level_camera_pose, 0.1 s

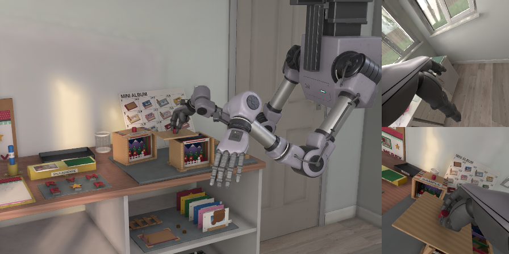R -73 548 2114, -29 96 -4, -49 -11 87, 14, tips 15 33 124, 22 62 125, 5 62 125, -12 43 56, -28 40 50. L 85 456 1227, -13 99 -6, 31 10 94, 96, tips 15 12 123, 26 -105 124, 5 -106 125, -16 -106 122, -40 -102 103. Base. Camera 747, 0 25 97, 100 0 0
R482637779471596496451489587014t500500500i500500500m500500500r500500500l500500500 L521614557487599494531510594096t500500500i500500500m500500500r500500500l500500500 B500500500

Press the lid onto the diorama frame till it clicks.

R493637786471596495450489586000t503527489i499486495m500487494l500499501
